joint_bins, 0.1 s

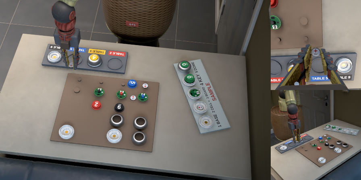R joints 20 19 36 91 1 34 -24, 551 -188 91, 1 0 -100, 6 -100 0, 22. Torso joints 252. Base. Camera 1612 243 1426, -59 -9 -80, -18 98 2

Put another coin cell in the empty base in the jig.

136 126 129 130 128 127 120 32 128 128 128 128
